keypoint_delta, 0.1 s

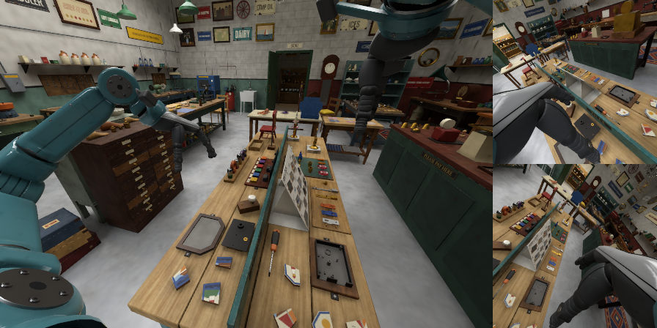R 209 76 313, 0 100 0, 55 0 84, 96, tips 15 -12 123, 21 106 124, 4 106 125. L -133 209 416, 28 92 -26, -55 -7 -83, 96, tips 15 12 123, 21 -106 124, 4 -106 125. Base. Camera 665, 0 47 88, 100 0 0

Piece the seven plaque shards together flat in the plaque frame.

R500501500 L545546506495492489513496476
